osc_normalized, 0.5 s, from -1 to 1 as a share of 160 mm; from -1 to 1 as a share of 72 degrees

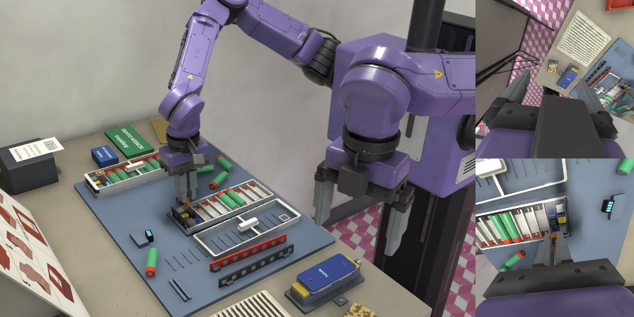R 510 -214 862, 0 0 -100, 100 -4 0, 11. L 522 256 1067, 0 0 -100, 27 -96 0, 94. Base. Camera 990 600 1505, -52 -68 -51, -80 61 0

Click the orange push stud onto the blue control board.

[0.001, 0.005, -0.070, 0.000, 0.000, 0.000, 0.99, 0.000, 0.000, 0.000, 0.000, 0.000, 0.000, -1.00, 0.000, 0.000, 0.000]
